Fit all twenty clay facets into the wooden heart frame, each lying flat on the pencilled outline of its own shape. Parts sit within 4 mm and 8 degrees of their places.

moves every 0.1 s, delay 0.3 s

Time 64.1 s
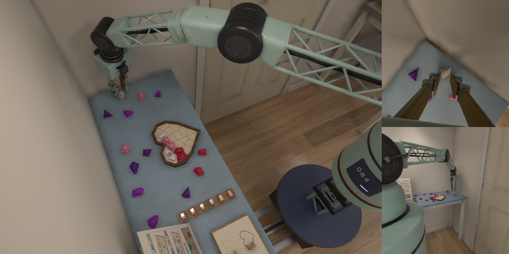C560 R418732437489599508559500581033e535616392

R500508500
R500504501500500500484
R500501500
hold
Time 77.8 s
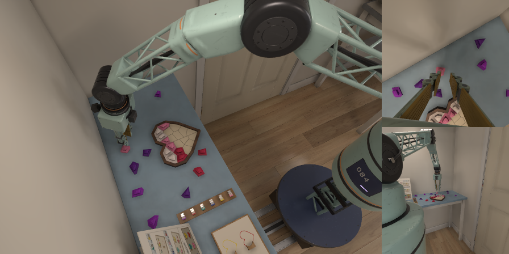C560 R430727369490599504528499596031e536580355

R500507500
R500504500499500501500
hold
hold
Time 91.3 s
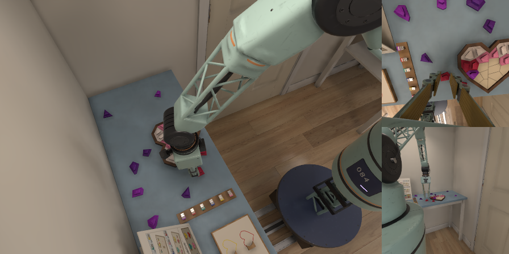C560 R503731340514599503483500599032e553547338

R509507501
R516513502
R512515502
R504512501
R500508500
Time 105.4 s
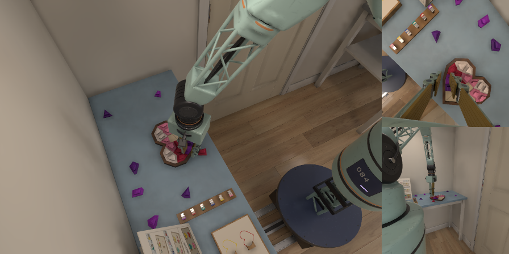C560 R498726351500600501406499534029e559540347

R497505446499479499500
R496507450498480500500
R497506461498485500500
R498505475498491500500
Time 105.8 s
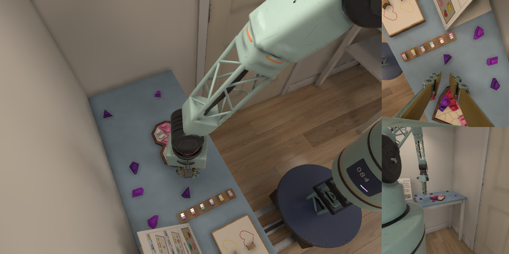C560 R497727325500600502400500498029e558541330

R499508489498496501500
R500510497
R500509500
R500505501499500500500
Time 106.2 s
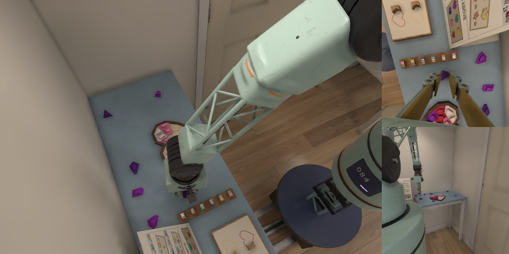C560 R496729315500600501401500486029e557543322

hold
hold
hold
R499506506500499500500
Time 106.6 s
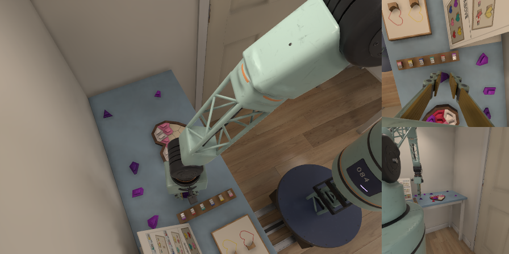C560 R496732315500600500401500486029e555545323

R499512511
R499515508
R500513502
R499508500
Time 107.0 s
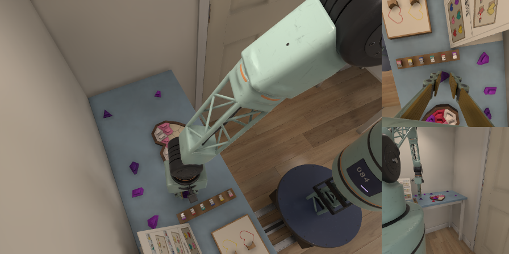C560 R496734318500600500401500485029e554547324

R499504500
hold
R500501500500500500485
hold
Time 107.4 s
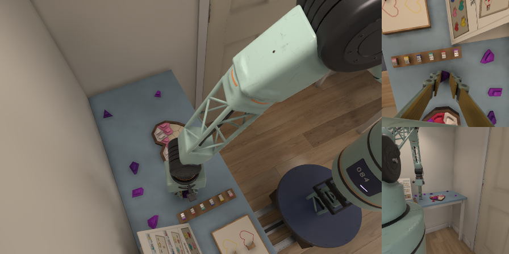C560 R496738318500600500401500485029e552550324

hold
hold
hold
hold
R501498500
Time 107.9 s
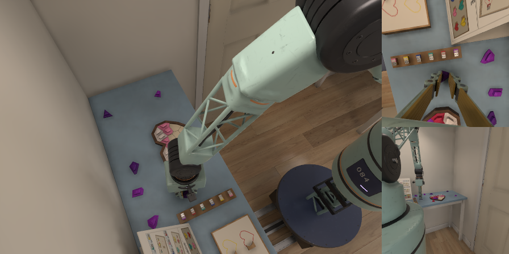C560 R496738318500600500401500485018e552550324

R501488500
R500478502
R501476510500502500500
R502482520500504500500
R503491534500507499500
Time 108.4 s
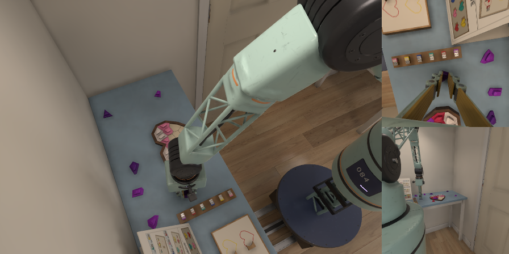C560 R496735318500600500401500485018e554546325

R504496544500509499500
R504498549500510499500
R505495549500510500500
R505495549501510500500
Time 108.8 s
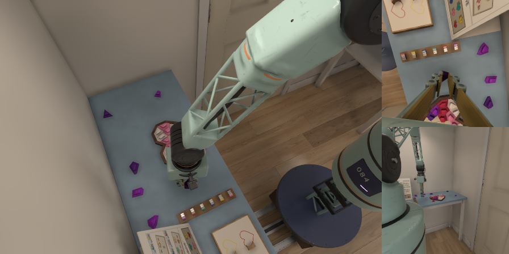C560 R497728329500600500400500493018e557542335

R505497549502510500500
R505500549502510499500
R505502548501510499500
R505505548501510500500
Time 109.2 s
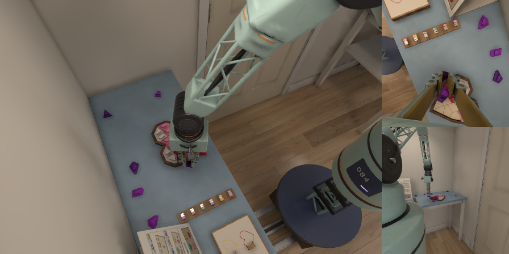C560 R499727354499600499401500510018e559540350

R505506545502510500500
R503505535502507500500
R502505522502504500500
R501508510502502500500
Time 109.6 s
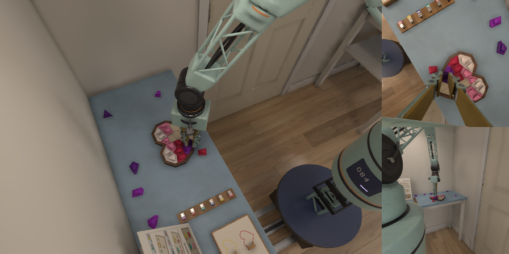C560 R501728375500600499403500526018e559542365

R500511502
R499509499
R499504500
R500501500
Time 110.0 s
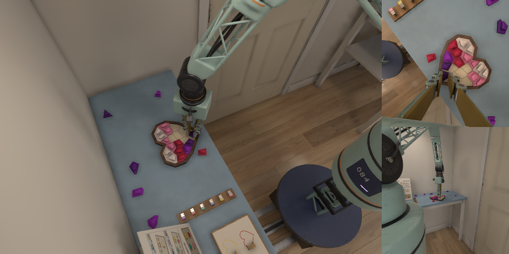C560 R501732381500600500404500530018e558544369

hold
hold
hold
R500504500
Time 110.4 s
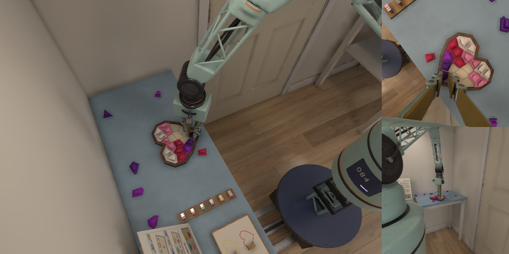C560 R501733381500600500404500529018e557545368

R500508500
R501509500
R502505499
R501502498
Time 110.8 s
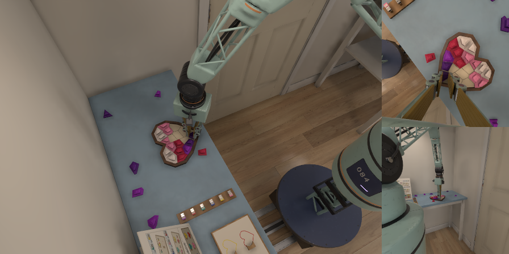C560 R501735381500600500404500529018e557546369

hold
hold
hold
R500501500500500500510
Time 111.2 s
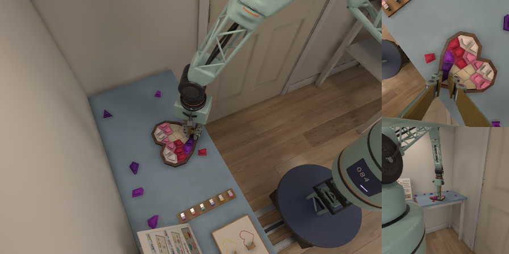C560 R502736381500600500404500529018e556547368

R500501500500500500505
hold
hold
hold
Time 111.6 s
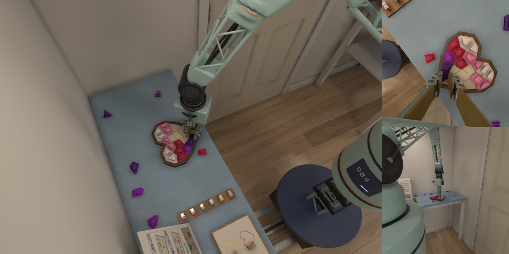C560 R502736381500600500404500529027e556547369

hold
R500494500
R500483500
R503479494500497500500
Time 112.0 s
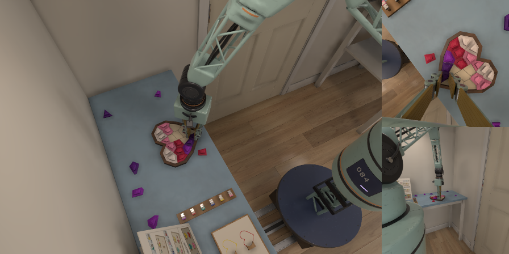C560 R502736381500600500404500529023e556547369

R508485484500493500500
R515492469500487500507
R522495456500482499500
R521496455500482499500
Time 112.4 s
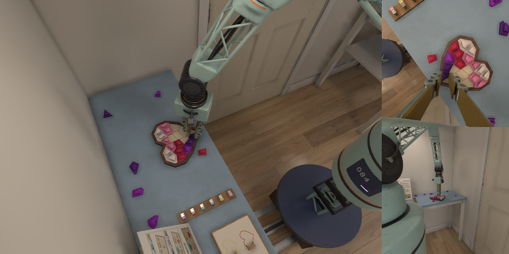C560 R503729377499600500403499524023e560541366

R516500467500486499500
R509505482499491499500
R504509493
R500510500
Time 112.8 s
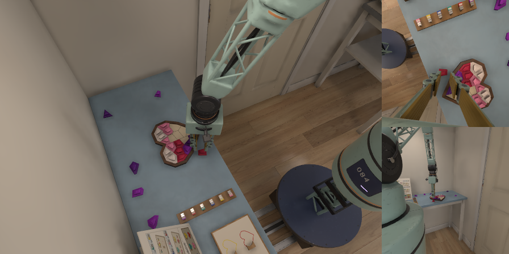C560 R512728360499600501400499499030e562536354

R499507501
R500503500
hold
hold
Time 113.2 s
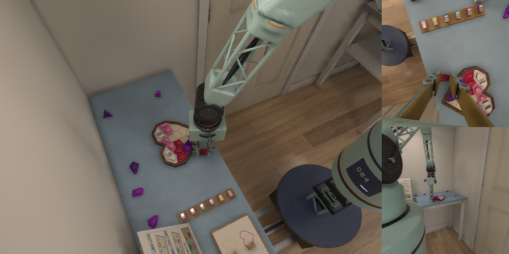C560 R513731358500600500400500496030e560539353

R500507509
R500513516
R500515513
R500512504
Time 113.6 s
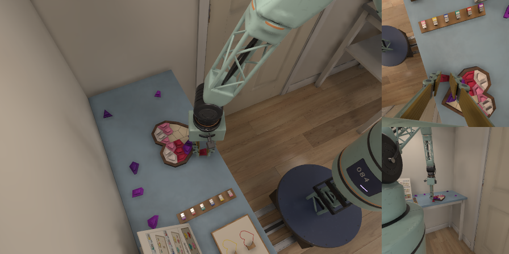C560 R513733361500600500400500496030e559540354

R500509500
R499505500501500500485
hold
hold
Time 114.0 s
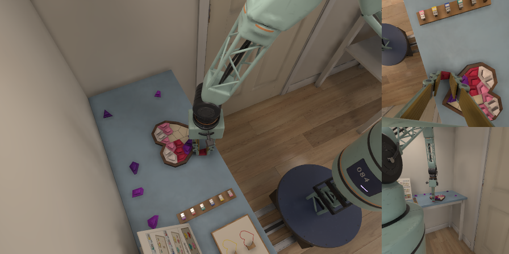C560 R513739363500600500400500497030e556544357

hold
hold
hold
hold
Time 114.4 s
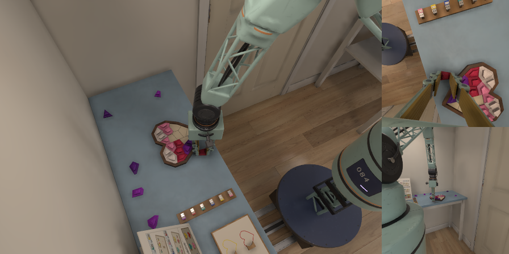C560 R513738363500600500400500497021e556544357

hold
R500498500500500500495
R500488500
R499478500499501500500
R493477503499508500500
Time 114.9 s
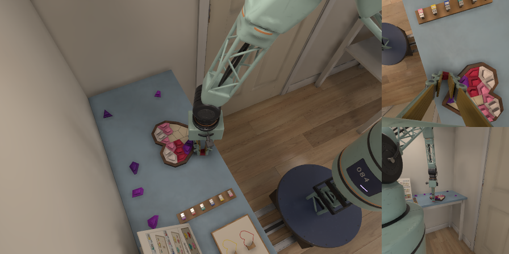C560 R513738363500600500400500497019e556544357

R485483508500517500500
R473491514500527499500
R465497518500535499500
R462501520500539500500
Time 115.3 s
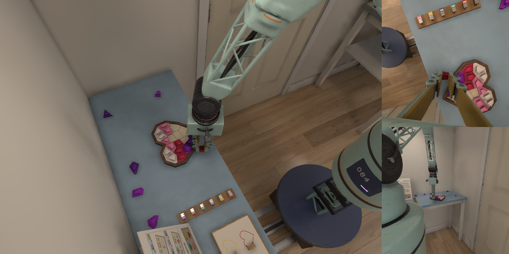C560 R508728365500600500401500515019e561538357

R462500520501539501500
R462500519501538502500
R464502518501536502500
R473504514501528502500
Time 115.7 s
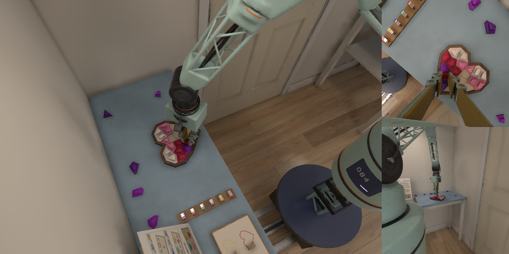C560 R493728373502600499422502562019e556545362

R482505510501518503500
R492508504501508502500
R498510501501502502500
R500508500
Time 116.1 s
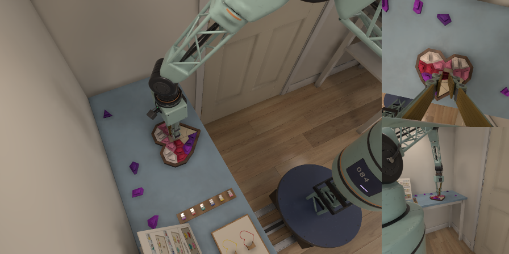C560 R481729379501600499456501590019e552552366

R500505500
hold
hold
hold
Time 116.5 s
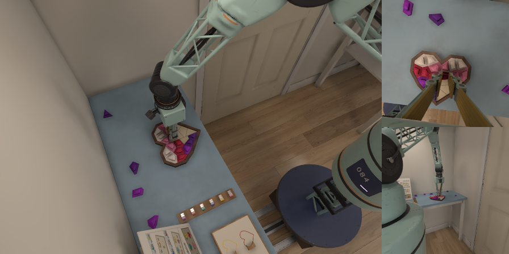C560 R480733379500600500457500590019e551554366

R500504500
R500508499
R499509499
R499505499
R499502499
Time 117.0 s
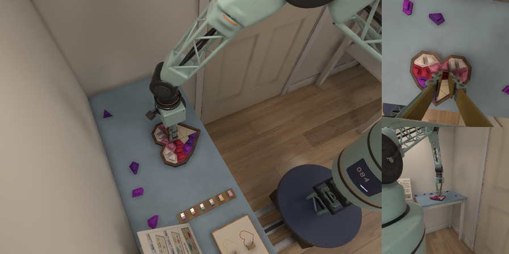C560 R480734379500600500457500590019e550556366

hold
hold
R500501500500500500510
R500501500500500500505
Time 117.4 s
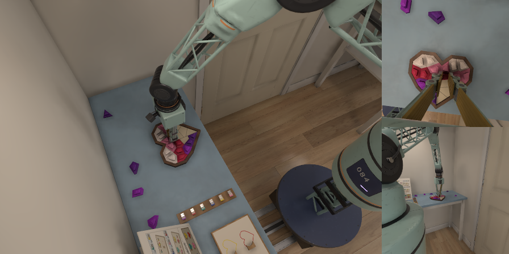C560 R480736379500600500457500590019e549557366

hold
hold
R499497500
R499488500
R498480501
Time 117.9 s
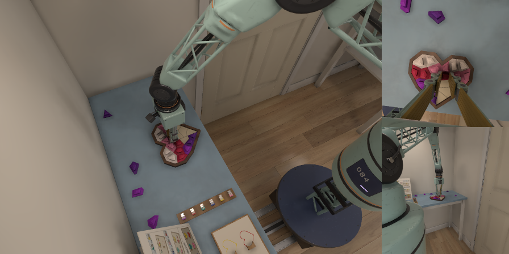C560 R480736379500600500457500590024e549557365

R492483504499500501500
R482491508499501502511
R468493514498502503500
R458490517498502505500
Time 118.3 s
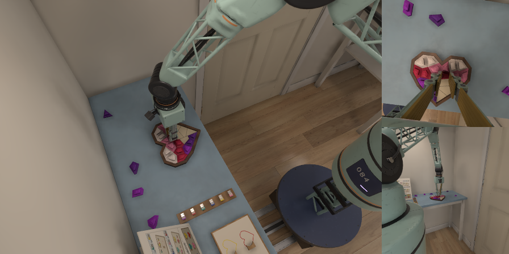C560 R479730379499600500457500590024e551553366

R455491520497502506500
R455492520497502506500
R454493520498502507500
R453496519498502507500
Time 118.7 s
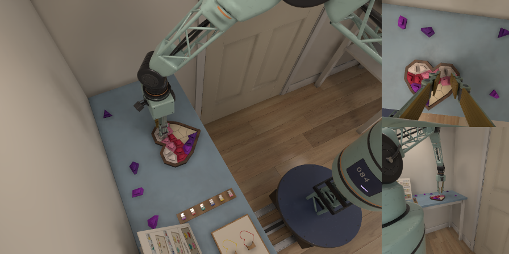C560 R462726386494600497460500592035e549559370

R454497519498502508500
R453499520498503508500
R454501519498503508500
R454503519498502509500
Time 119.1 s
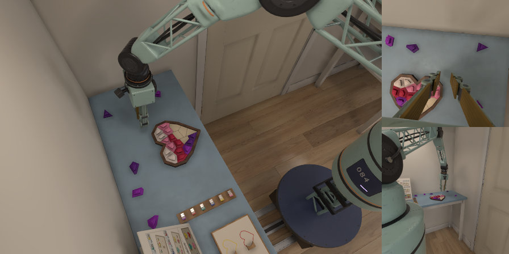C560 R444723393488599494462501592035e545570376

R453505520499502509500
R453506520499503509500
R454509519498503509500
R456509518498502509500
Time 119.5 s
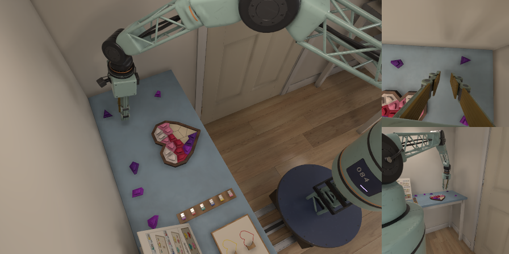C560 R424723402480598491465501594035e539586382

R465507514499502508500
R477506509
R488508505500501505500
R495512502
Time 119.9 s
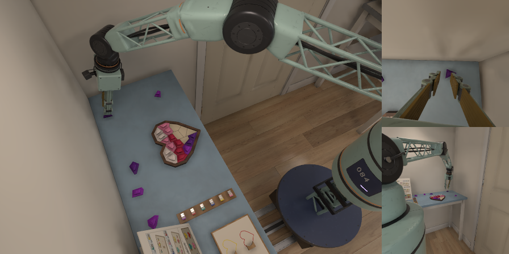C560 R405726409472595489468501595035e535607386

R499510501
R499505500
hold
hold
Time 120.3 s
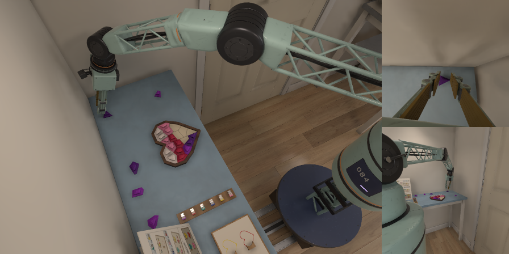C560 R400730411468594489469500595035e534612387

hold
R501507500
R501513500
R500515500
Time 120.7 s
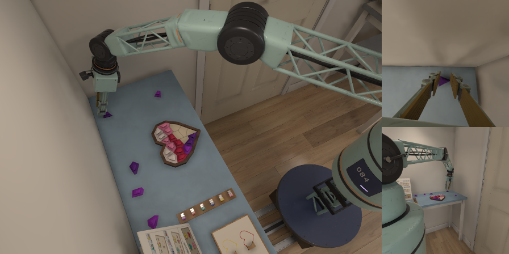C560 R400731411467594489469500595035e534611387

R500513500
R500508500
R500504500500500500485
hold
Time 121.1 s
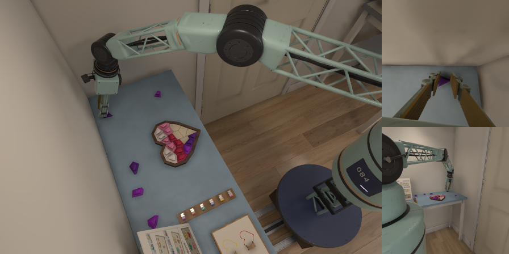C560 R400736411468594489469500595035e533615387

hold
hold
hold
hold
